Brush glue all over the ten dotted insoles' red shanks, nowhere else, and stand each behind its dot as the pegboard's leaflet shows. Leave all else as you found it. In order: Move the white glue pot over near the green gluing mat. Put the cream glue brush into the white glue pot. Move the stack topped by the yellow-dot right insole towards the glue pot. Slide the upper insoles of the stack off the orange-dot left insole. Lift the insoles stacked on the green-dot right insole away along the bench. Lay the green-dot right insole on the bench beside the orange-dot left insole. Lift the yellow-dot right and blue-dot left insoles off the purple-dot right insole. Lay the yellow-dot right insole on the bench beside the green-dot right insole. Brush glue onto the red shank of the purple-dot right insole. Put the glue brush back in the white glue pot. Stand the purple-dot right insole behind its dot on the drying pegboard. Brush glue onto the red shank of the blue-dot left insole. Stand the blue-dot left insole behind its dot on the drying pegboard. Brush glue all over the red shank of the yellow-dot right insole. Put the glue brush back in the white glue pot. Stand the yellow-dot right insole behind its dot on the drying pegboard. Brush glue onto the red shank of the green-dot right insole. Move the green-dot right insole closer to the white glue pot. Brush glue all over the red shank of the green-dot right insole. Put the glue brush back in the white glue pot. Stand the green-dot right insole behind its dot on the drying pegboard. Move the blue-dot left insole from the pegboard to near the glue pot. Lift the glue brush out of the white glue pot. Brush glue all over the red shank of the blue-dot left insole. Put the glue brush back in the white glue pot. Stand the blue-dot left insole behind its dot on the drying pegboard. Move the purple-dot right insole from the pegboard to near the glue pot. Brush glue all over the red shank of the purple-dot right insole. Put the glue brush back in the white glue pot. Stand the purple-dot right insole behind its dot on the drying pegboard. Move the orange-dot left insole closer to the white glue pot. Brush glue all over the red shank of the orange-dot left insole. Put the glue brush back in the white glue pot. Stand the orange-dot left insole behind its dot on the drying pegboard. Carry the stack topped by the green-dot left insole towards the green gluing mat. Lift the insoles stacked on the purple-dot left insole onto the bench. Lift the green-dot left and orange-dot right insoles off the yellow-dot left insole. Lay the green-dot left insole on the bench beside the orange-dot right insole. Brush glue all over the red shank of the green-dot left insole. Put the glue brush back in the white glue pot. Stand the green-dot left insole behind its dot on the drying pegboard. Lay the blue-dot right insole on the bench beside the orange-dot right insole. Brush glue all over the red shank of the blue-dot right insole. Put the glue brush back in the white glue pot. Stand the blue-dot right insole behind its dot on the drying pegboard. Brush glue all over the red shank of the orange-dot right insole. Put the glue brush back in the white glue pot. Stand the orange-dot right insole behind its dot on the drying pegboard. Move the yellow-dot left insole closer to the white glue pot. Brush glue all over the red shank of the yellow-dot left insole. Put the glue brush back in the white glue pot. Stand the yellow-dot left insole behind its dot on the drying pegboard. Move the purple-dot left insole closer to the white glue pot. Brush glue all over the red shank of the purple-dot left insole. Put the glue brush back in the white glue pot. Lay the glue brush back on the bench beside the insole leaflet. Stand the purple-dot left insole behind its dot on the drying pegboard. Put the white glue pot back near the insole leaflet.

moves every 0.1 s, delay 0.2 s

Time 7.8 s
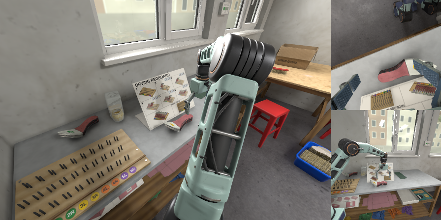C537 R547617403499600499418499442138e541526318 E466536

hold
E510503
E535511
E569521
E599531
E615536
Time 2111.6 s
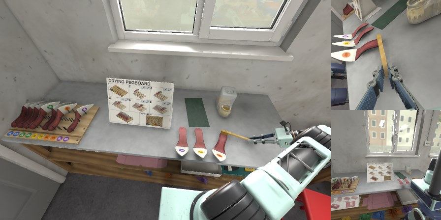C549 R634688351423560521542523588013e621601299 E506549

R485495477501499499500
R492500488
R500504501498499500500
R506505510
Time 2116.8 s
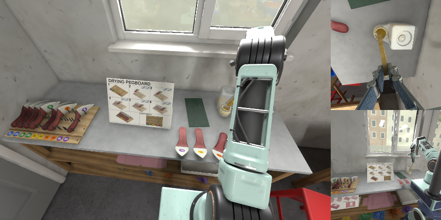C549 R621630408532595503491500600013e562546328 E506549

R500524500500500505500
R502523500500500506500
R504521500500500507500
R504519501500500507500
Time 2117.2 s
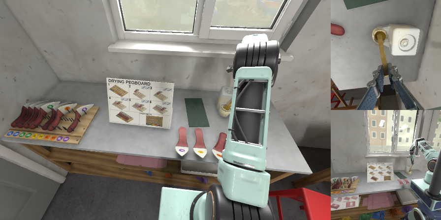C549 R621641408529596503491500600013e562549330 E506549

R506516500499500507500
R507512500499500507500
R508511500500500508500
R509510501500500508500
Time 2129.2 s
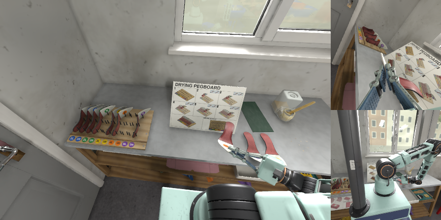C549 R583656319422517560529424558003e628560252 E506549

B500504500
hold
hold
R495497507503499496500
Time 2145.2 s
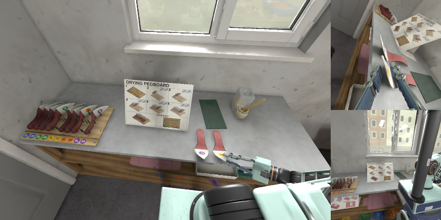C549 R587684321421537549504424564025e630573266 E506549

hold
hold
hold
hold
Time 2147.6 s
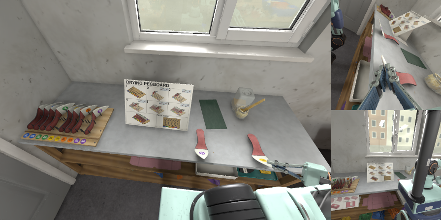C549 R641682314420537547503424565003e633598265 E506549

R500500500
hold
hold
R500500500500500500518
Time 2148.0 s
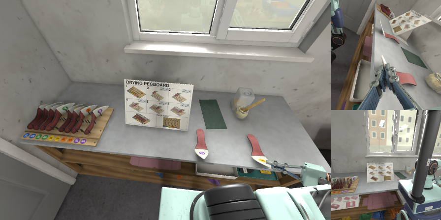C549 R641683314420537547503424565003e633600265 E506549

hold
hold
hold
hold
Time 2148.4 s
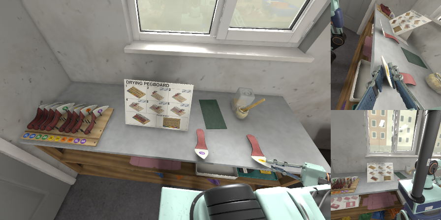C549 R641683314420537547503424565017e633599265 E506549

hold
R504498498
R510495494
R518488490500500500522
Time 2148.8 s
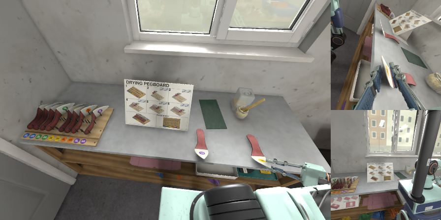C549 R641683314420537547503424565024e633599265 E506549

R526480489
R522471500497500498500
R507464521493501495500
R491461539490501493500
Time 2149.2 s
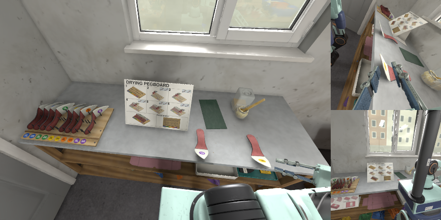C549 R651677310420538547502424565042e632604264 E506549

R480466546488501492500
R475472547487501491500
R473474547487502491500
R471475548487502490500
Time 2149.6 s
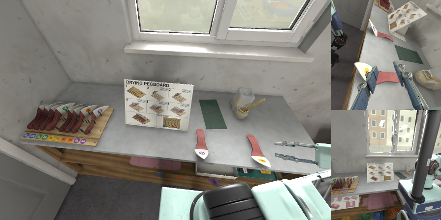C549 R645662327426553541496436576046e630577273 E506549

R470478547488502490500
R469479549488503491500
R469481548488503491500
R468482548489503490500
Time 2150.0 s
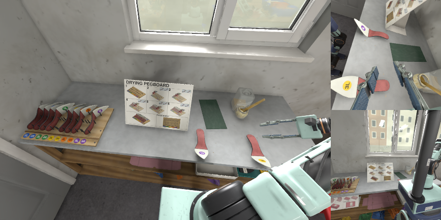C549 R632651348437571531490453588046e616553287 E506549

R466483547489503490500
R465484547489503490500
R464486548490504490500
R463488548490504490500
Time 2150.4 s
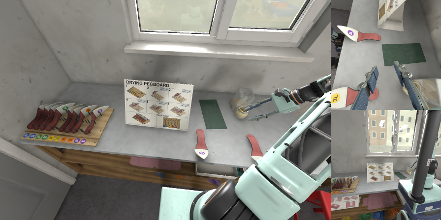C549 R617643369450584519488471595046e599541300 E506549

R463489548490504489500
R462491547491504489500
R461492546491504490500
R461494544491504490500
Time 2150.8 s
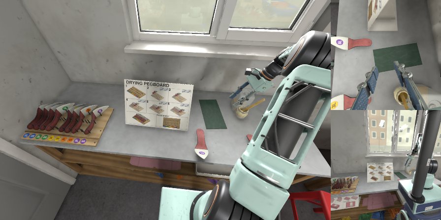C549 R602639387463593509490486599046e582539314 E506549

R462497543492504490500
R467499535494503492500
R477501523497502494500
R488500512499501497500
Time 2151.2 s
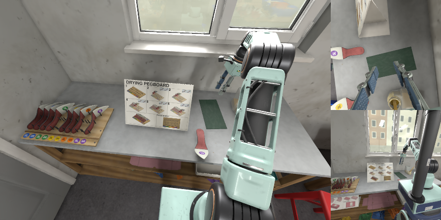C549 R583636408480598496495503600046e567549328 E506549

hold
hold
R501500500
hold
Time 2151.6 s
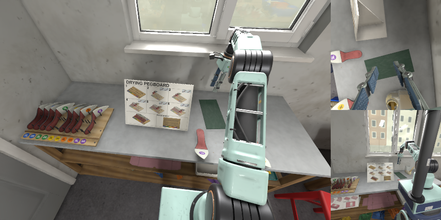C549 R578636413484599494497505600046e562556333 E506549

hold
B500497500
B500492500
B500488500
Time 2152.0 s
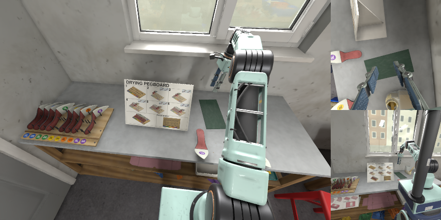C549 R578636413484599495497505600046e563556333 E506549

B500485500
B500482500
B500478500
B499475500
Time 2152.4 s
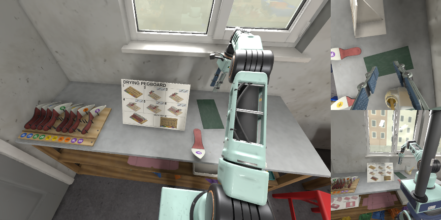C549 R578636413484599495497505600046e562555333 E506549

B499472500
B500470500
B500467500
B500466500
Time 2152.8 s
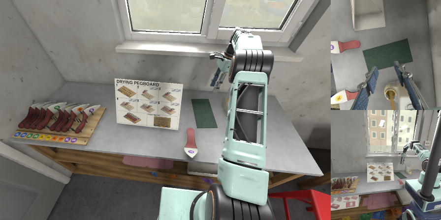C549 R578636413484599495497505600046e561555333 E506549

B499464500
B499463500
B500462500
B500462500
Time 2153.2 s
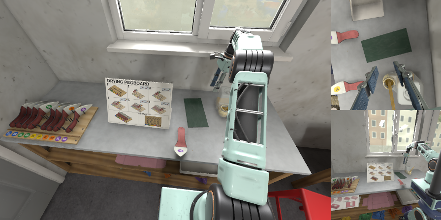C549 R578636413484599495497505600046e561555333 E506549

B500463500
B499463499
B499463499
B500465500
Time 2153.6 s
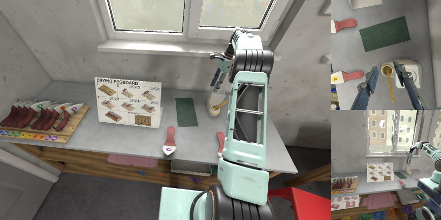C549 R578636413484599495497505600046e561555333 E506549

B500467500
B500468500
B499471500
B499474500
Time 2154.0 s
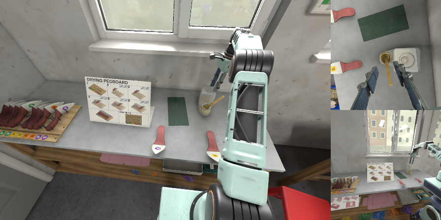C549 R578636413484599495497505600046e561555333 E506549

B500477500
B500480500
B500483500
B500486500
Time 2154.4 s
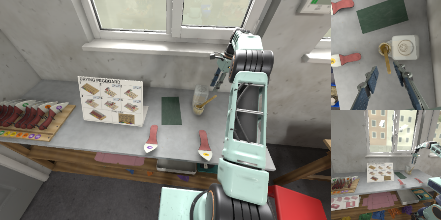C549 R578636413484599495497505600046e561556333 E506549

B500490500
B500495500
hold
hold
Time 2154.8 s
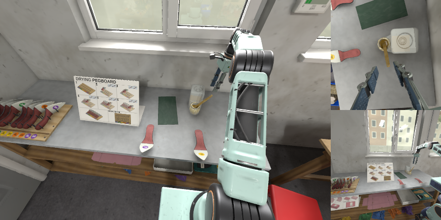C549 R578636413484599495497505600046e562556333 E506549

R500507501500500500490
R501515501
R501523502
R500526502
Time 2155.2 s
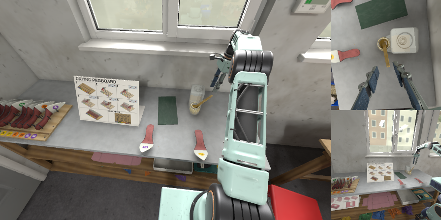C549 R578638413484599495497505600038e563556334 E506549

R499525501
R498521501
R498519500
R497519499500500499500
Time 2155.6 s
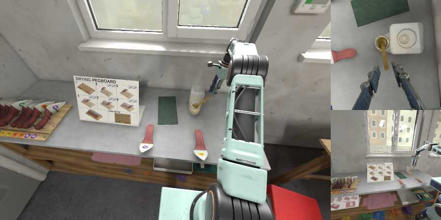C549 R578648413484599494497505600036e563560335 E506549

R497516499
R498513500
R499508500
hold
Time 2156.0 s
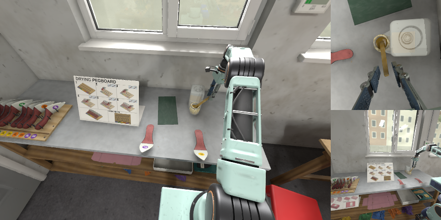C549 R577656413485599494497505600036e562562336 E506549

hold
R500499500500500500473
hold
hold
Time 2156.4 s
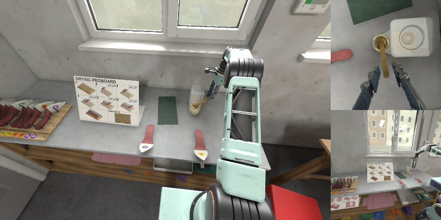C549 R577658413485599494497505600036e562563337 E506549

hold
hold
hold
hold
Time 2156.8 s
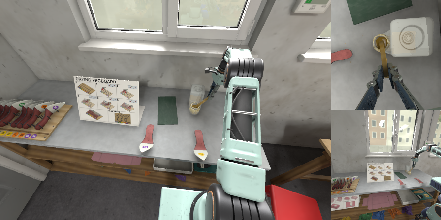C549 R577658413485599494497505600013e562563337 E506549

hold
hold
hold
R501500500
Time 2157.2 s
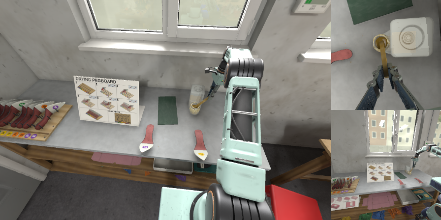C549 R577658413485599494497505600013e562563337 E506549

hold
hold
hold
R496496500501499496500
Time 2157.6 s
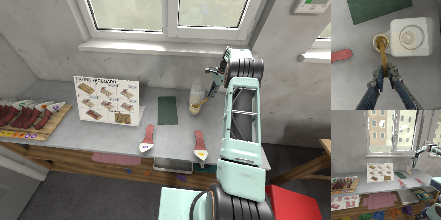C549 R577658413485599494497505600013e562563337 E506549

R493491500502498493500
R490487499502497490500
R489486499502497489500
R489486499503497489500
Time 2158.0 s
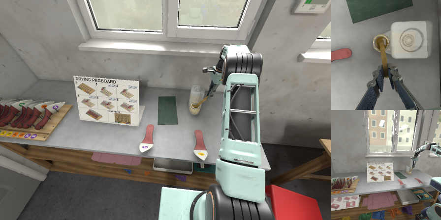C549 R575655413492600496495503600013e559559336 E506549

R489486499503498489500
R490483499502498490500
R491480499501498490500
R494477499500499491500
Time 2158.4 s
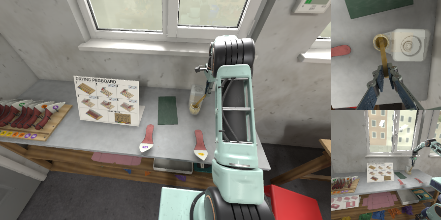C549 R571650412507600500492500600013e547549332 E506549

R496475500500500492500
R497481500500501494500
R498488500500501496500
R498494500500500497500
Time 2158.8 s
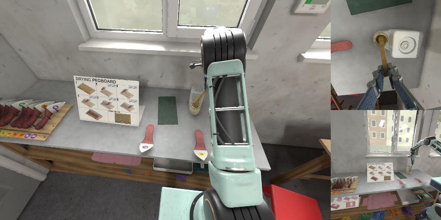C549 R568639412521598502490500599013e539543328 E506549

R499497500
R499498500
R499498500
R499498500
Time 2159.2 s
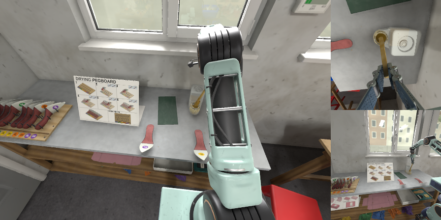C549 R567636412525597502490500600013e536542327 E506549

R499498500500500499500
R499498500
R498498499
R499498499500500499500
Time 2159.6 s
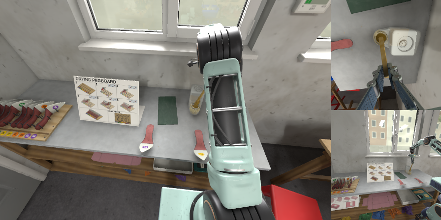C549 R567635412526597502490500600013e536542327 E506549

R499498500
R499498500
R500498500
R500497500501500499500
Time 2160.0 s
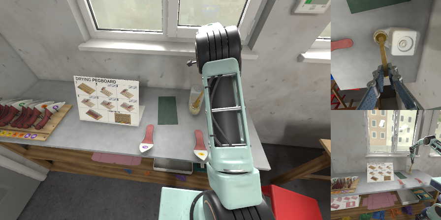C549 R566635412526596502490500600013e535542327 E506549

R499497500
R498498500
R499498500
R499498500499500499500
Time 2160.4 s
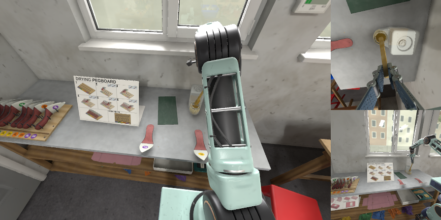C549 R566634412527596503490500600013e534541326 E506549

R499497500
R499498500500500499500
R499498500
R499498500
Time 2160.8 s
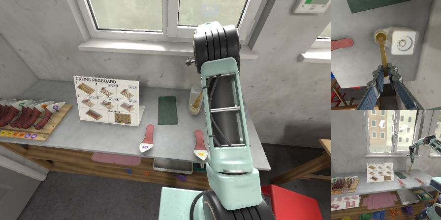C549 R565632412528596502490500600013e534541326 E506549

R499497500
R499497500500500499500
R499498500
R499498500
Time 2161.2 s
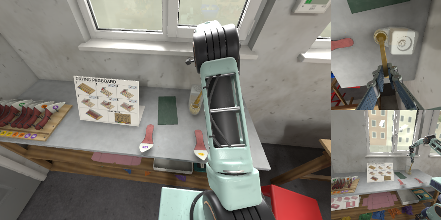C549 R565631412529596503490500600013e533541326 E506549

R499498500500500499500
R499498500
R499498499
R499498500
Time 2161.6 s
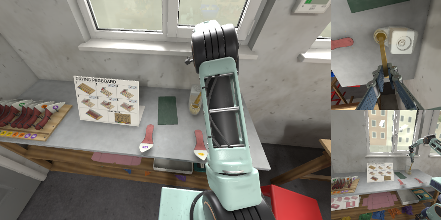C549 R564631412530595503490500600013e532540326 E506549

R499497500500500499500
R499496500
R500495498500500500500
R504496490501500506500
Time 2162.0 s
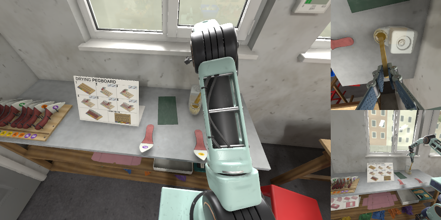C549 R564629412531595503490500600013e532540325 E506549

R509500481501501512500
R513506474501502517500
R515514471500502519500
R515518471500501519500
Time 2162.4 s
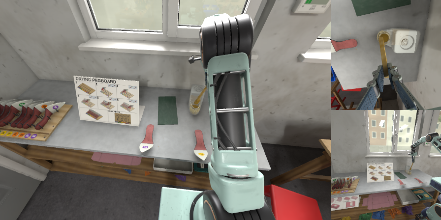C549 R567629406520598504491498600013e536535322 E506549

R514519471501501519500
R514520471501502519500
R514521470500502519500
R515524471499501519500
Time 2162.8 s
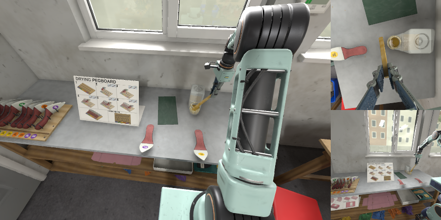C549 R573637393491600504495495600013e551529316 E506549

R515525471499501519500
R515527470500501519500
R515527470500502519500
R514529470499502519500
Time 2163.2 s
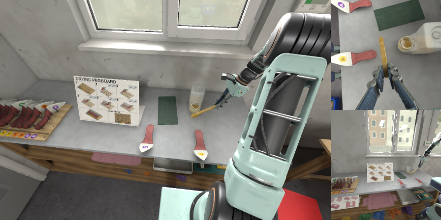C549 R579646382467594504498495600013e567531314 E506549

R514531471499501518500
R515533470499501518500
R515533471499501519500
R515534471499501518500
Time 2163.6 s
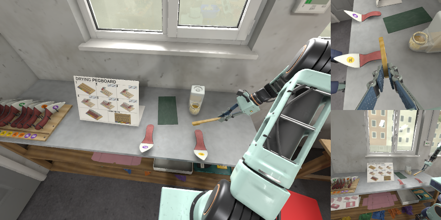C549 R586660368439579504502496600013e586542314 E506549

R514534472499501517500
R510529478499501513500
R507521485499500509500
R503510493500500504500
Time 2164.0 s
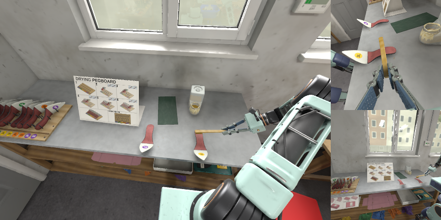C549 R592673357422562504504499600013e605564313 E506549

hold
hold
R500500500
R501501500
